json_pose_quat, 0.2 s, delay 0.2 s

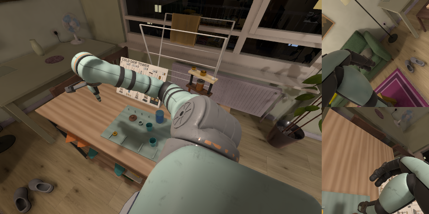R 472 -332 321, 0 0 -100, 86 -52 0, 39, tips 12 14 105, 20 65 105, 5 65 105. L 462 319 527, 0 0 -100, -100 0 0, 81, tips 13 10 103, 18 -89 104, 3 -90 105. Base. Head -63 46. Camera 32 -72 699, 31 -62 -72, -89 -46 1
{"right": {"position": [0.472, -0.332, 0.321], "rotation": [0.000, -0.870, -0.492, 0.000], "gripper": 0.039, "thumb": [0.012, 0.014, 0.105], "index": [0.020, 0.065, 0.105], "middle": [0.005, 0.065, 0.105]}, "left": {"position": [0.462, 0.319, 0.527], "rotation": [0.001, -0.708, 0.707, 0.000], "gripper": 0.081, "thumb": [0.013, 0.010, 0.103], "index": [0.018, -0.089, 0.104], "middle": [0.003, -0.090, 0.105]}, "base": [0.000, 0.000, 0.000], "head": [-1.098, 0.800]}

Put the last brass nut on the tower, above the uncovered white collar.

{"right": {"position": [0.473, -0.332, 0.277], "rotation": [0.001, -0.935, -0.354, 0.001], "thumb": [0.012, 0.013, 0.105]}, "left": {"position": [0.461, 0.319, 0.527], "rotation": [0.002, -0.708, 0.707, 0.000]}, "head": [-1.096, 0.799]}
